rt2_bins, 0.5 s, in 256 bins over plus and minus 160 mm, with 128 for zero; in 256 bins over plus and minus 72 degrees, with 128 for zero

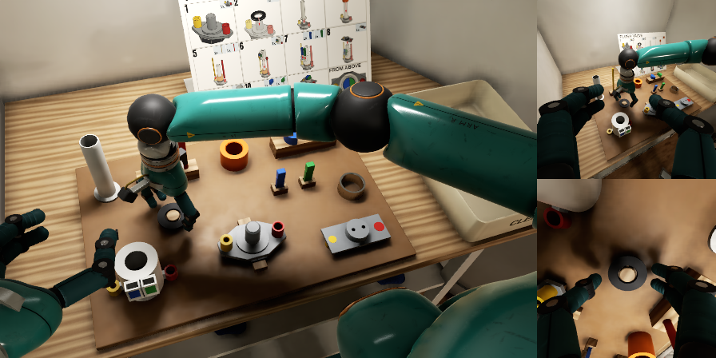R 576 -42 48, -1 0 -100, 100 4 -1, 67, tips 0 -43 145, 12 41 147, -12 41 147. L 449 154 341, 53 -77 -36, -82 -57 3, 60, tips 0 39 146, 12 -38 147, -12 -38 147. Base. Camera 145 207 770, 39 -47 -79, -72 -69 6

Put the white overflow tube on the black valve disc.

0 128 128 120 128 128 128 154 128 134 128 128 122 128 128 122 128 128 128 128 128 128 128 133 128 128 128 128 128 128 128 128 128 128 128 128
